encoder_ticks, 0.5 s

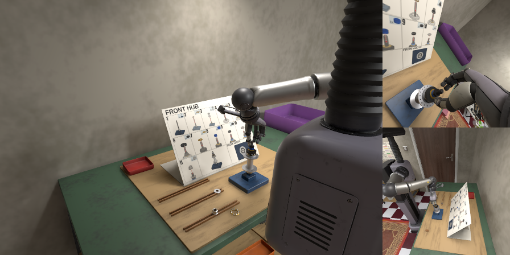R joints 138 75 37 122 -111 -104 131, 393 -357 183, 0 1 -100, -2 -100 -1, 25, tips 13 21 104, 20 59 106, 5 59 105, -8 34 55. Torso joints 842. Base. Camera -15 343 549, 67 -65 -37, -70 -72 -1
3613,2902,2466,3432,784,870,3540,25,13,21,104,20,59,106,5,59,105,-8,34,55,842,0,0,2048

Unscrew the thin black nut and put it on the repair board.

3563,2763,2435,3300,990,874,3818,25,13,21,104,20,59,106,5,59,105,-8,34,56,842,0,0,2048
